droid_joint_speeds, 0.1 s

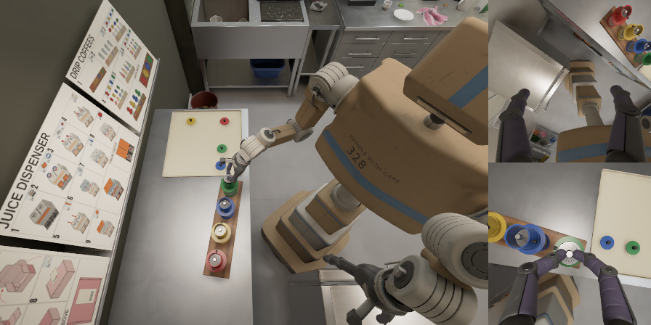R joints -6 7 11 122 -16 -94 128, 358 -385 210, 36 -22 -91, -51 -86 0, 9, tips 0 -13 146, 0 12 146. L joints 143 6 -121 85 -73 55 -108, 383 143 559, 0 0 -100, 0 -100 0, 126, tips 0 75 146, 0 -74 147. Torso joints 708. Base. Camera 567 -12 1134, -29 -36 -89, -79 62 0

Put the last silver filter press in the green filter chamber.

[-0.10, 0.09, -0.09, -0.09, 0.00, 0.18, 0.14, 1.00, 0.000, 0.000, 0.000, 0.000, 0.000, 0.000, 0.00, 0.00, 0.00, 0.00, 0.00, 0.00, 0.00, 0.00, 0.000, 0.000, 0.000, 0.000, 0.000, 0.000, 0.000, 0.000, 0.000, 0.00]
